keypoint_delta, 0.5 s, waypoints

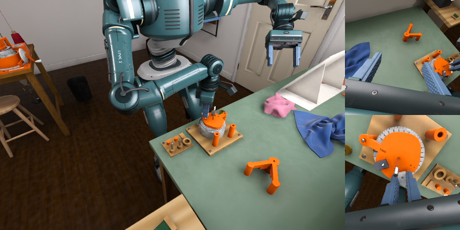R 123 463 544, 1 100 0, -29 0 -96, 15. L 400 284 607, -12 64 -76, -99 -1 15, 79. Base. Camera 570, -2 65 76, 100 3 0

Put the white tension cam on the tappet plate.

R500509500495500485504500515 B500500500
